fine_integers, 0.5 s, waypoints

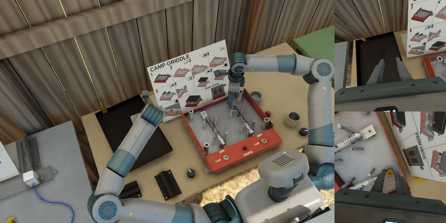R 568 -105 83, 0 0 -100, 85 -53 0, 32. L 567 339 194, 58 0 -82, 0 -100 0, 41. Base. Camera -149 462 1239, 55 -18 -82, -37 -93 -5
56779,-10479,8285,27423,15252,-33,3232,56677,33923,19378,-29924,43,-9488,4084,0,0,0

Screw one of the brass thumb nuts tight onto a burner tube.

56807,-10495,8213,13468,28398,-9,3232,56710,33919,19368,-29928,40,-9487,4084,-1,0,0
